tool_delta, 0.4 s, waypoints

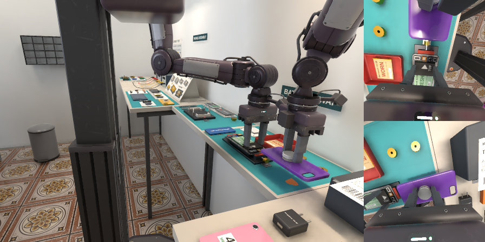R 289 246 486, 0 100 0, 12 0 -99, 34. L 238 272 623, 1 100 0, -95 1 -32, 44. Base. Camera 321, 1 31 95, 100 -2 0

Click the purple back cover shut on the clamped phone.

R500500500500500500488 L500501503500500500486 B500500500
